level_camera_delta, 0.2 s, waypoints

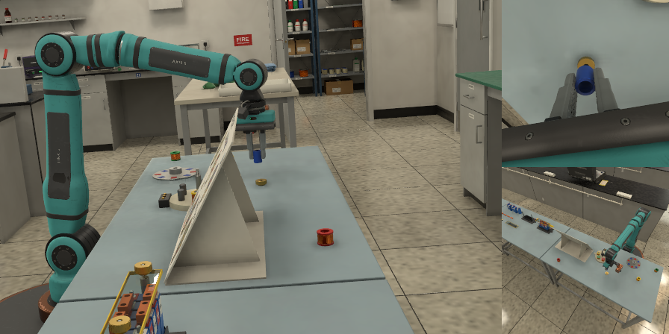R -12 393 1808, 0 100 1, -99 0 15, 22. Base. Camera 488, -2 23 97, 100 8 0

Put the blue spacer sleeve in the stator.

R444482460499500501478
